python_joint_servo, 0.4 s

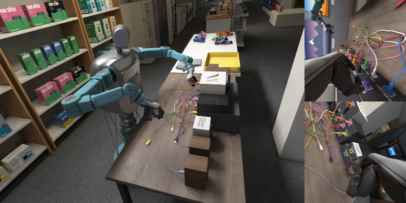R joints 101 92 -89 131 70 -61 12, 428 -376 231, 12 -25 -96, 89 46 -1, 17, tips 17 24 107, 17 69 108, 7 44 74. L joints 78 56 -78 95 105 -41 -87, 571 203 155, 60 -10 -80, 17 99 0, 12, tips 18 -27 106, 17 -66 108, 7 -43 71. Torso joints 301. Base. Camera 740 -1085 830, -34 78 -52, 94 33 -12
right.servo_j([1.770, 1.602, -1.551, 2.290, 1.225, -1.067, 0.208])
right.gripper.move(0.017)
right.move_thumb(0.017, 0.024, 0.107)
right.move_index(0.017, 0.069, 0.108)
right.move_middle(0.007, 0.044, 0.074)
left.servo_j([1.360, 0.979, -1.363, 1.665, 1.838, -0.723, -1.514])
left.gripper.move(0.012)
left.move_thumb(0.018, -0.027, 0.106)
left.move_index(0.017, -0.066, 0.108)
left.move_middle(0.007, -0.043, 0.071)
torso.move(0.301)
base.move(0.000, 0.000, 0.000)

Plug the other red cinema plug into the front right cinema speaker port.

right.servo_j([1.771, 1.603, -1.550, 2.291, 1.225, -1.067, 0.208])
right.move_index(0.017, 0.070, 0.107)
left.servo_j([1.439, 1.111, -1.255, 1.877, 2.030, -0.959, -1.633])
left.gripper.move(0.013)
left.move_middle(0.006, -0.044, 0.073)
